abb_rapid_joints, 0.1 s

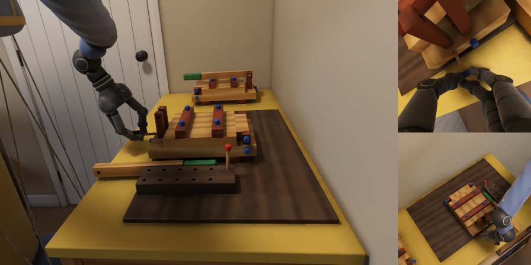R joints 64 42 -111 126 -60 -62 -55, 522 -156 60, 41 1 -91, -71 -63 -33, 0, tips 0 -12 176, 15 16 178, -15 -1 173. Torso joints 919. Base. Camera 605 -980 394, 12 91 -40, 98 -17 -8
MoveAbsJ [64.1,41.6,-110.5,126.1,-60.2,-61.5,-55.1], vmax, fine, tool0;
g_MoveTo 0.0;
Set_thumb [0.0,-12.1,175.6];
Set_index [15.2,15.9,178.4];
Set_middle [-15.2,-1.0,173.2];
Set_torso [919.4];
Set_base [0.0,0.0,0.0];

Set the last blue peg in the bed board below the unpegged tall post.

MoveAbsJ [64.3,42.0,-110.4,125.9,-59.6,-61.2,-56.0], vmax, fine, tool0;
Set_thumb [0.0,4.6,168.1];
Set_index [15.2,-9.3,166.4];
Set_middle [-15.2,-5.9,170.6];
